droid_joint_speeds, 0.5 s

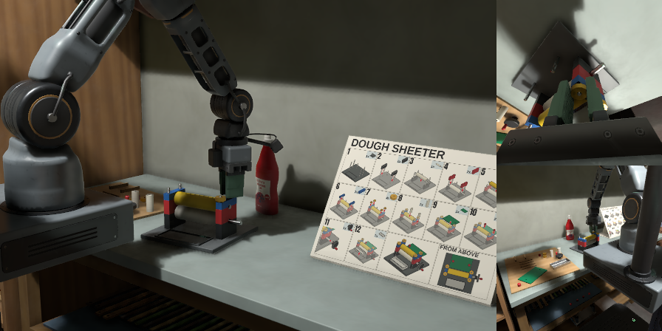R joints 14 31 116 0 33 -170, 453 -101 109, 0 0 -100, -41 -91 0, 21. Torso joints 450. Base. Camera -605 -1067 483, 74 64 -22, 66 -75 0

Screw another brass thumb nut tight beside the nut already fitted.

[0.00, 0.00, 0.00, 0.00, 0.00, 0.93, 0.86, 0.000, 0.000, 0.000, 0.000]
